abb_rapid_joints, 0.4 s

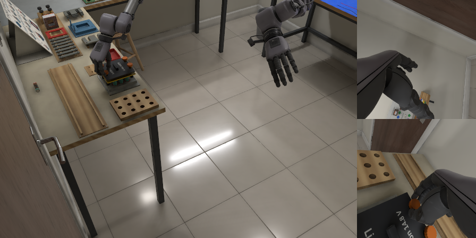R joints -20 25 90 17 -34 15, 350 -447 899, -1 1 -100, 99 -16 -1, 19, tips 14 30 124, 22 64 125, 5 64 125, -12 41 57, -27 38 53. L joints -10 20 122 159 57 -169, 480 332 1119, 34 53 -78, -92 2 -39, 96, tips 15 12 123, 26 -105 124, 5 -106 125, -16 -106 122, -40 -102 103. Torso joints 699. Base. Camera 1427 305 1778, -68 -25 -69, -32 95 -2
T_ROB_R: MoveAbsJ [-20.0,25.5,89.6,16.5,-33.8,15.3], vmax, fine, tool0;
T_ROB_R: g_MoveTo 19.0;
T_ROB_R: Set_thumb [14.0,29.9,124.0];
T_ROB_R: Set_index [22.0,64.3,125.5];
T_ROB_R: Set_middle [5.0,63.6,125.0];
T_ROB_R: Set_ring [-11.6,41.3,57.1];
T_ROB_R: Set_little [-27.3,38.5,53.0];
T_ROB_L: MoveAbsJ [-9.9,19.8,122.1,158.7,56.6,-169.4], vmax, fine, tool0;
T_ROB_L: g_MoveTo 96.0;
T_ROB_L: Set_thumb [15.0,12.0,123.1];
T_ROB_L: Set_index [25.9,-105.4,124.4];
T_ROB_L: Set_middle [5.0,-106.2,125.3];
T_ROB_L: Set_ring [-16.1,-106.3,121.7];
T_ROB_L: Set_little [-39.7,-102.0,103.2];
Set_torso [698.8];
Set_base [0.0,0.0,0.0];

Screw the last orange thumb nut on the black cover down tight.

T_ROB_R: MoveAbsJ [-13.9,13.6,84.2,-23.4,-53.9,73.2], vmax, fine, tool0;
T_ROB_R: g_MoveTo 4.1;
T_ROB_R: Set_thumb [16.3,38.5,121.4];
T_ROB_R: Set_index [22.0,58.6,123.9];
T_ROB_R: Set_middle [5.0,58.3,122.9];
T_ROB_R: Set_ring [-11.5,41.7,56.8];
T_ROB_R: Set_little [-27.2,38.9,52.1];
